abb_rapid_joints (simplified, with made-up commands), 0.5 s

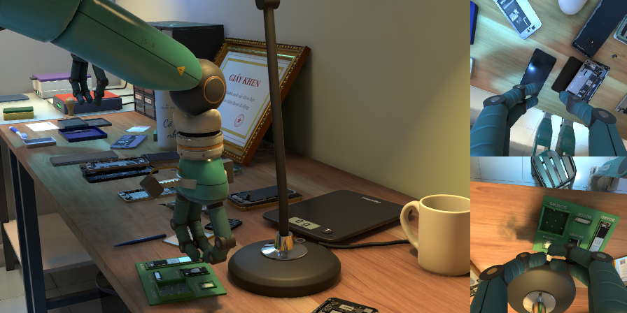R joints 56 113 -55 108 104 -60 -83, 391 -505 42, 1 0 -100, -13 99 0, 2, tips 0 -11 129, 12 7 131, -12 9 131. L joints 92 84 -51 121 -81 96 -9, 436 260 156, 0 0 -100, 35 -94 0, 32, tips 0 25 145, 12 -24 146, -12 -24 147. Torso joints 382. Base. Camera 76 -1256 391, 42 87 -25, 90 -44 -2
T_ROB_R: MoveAbsJ [55.7,113.4,-55.1,108.2,104.1,-59.5,-83.3], v10, fine, tool0;
T_ROB_R: g_MoveTo 2.3;
T_ROB_R: Set_thumb [0.0,-11.5,129.5];
T_ROB_R: Set_index [11.5,7.2,131.4];
T_ROB_R: Set_middle [-11.5,8.6,131.2];
T_ROB_L: MoveAbsJ [91.8,83.8,-51.0,121.0,-81.2,95.9,-8.7], v10, fine, tool0;
T_ROB_L: g_MoveTo 31.5;
T_ROB_L: Set_thumb [0.0,24.9,145.3];
T_ROB_L: Set_index [11.5,-23.8,146.4];
T_ROB_L: Set_middle [-11.5,-23.7,146.8];
Set_torso [381.5];
Set_base [0.0,0.0,0.0];

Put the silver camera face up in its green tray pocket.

T_ROB_R: MoveAbsJ [54.8,112.2,-55.6,108.0,102.0,-58.2,-82.6], v20, fine, tool0;
T_ROB_R: g_MoveTo 0.0;
T_ROB_R: Set_thumb [0.0,-8.6,127.2];
T_ROB_R: Set_index [11.5,5.5,130.6];
T_ROB_R: Set_middle [-11.5,3.7,128.3];
T_ROB_L: g_MoveTo 31.7;
T_ROB_L: Set_thumb [0.0,25.0,145.3];
T_ROB_L: Set_index [11.5,-23.7,146.4];
T_ROB_L: Set_middle [-11.5,-23.5,146.7];
Set_base [0.0,-0.1,0.0];
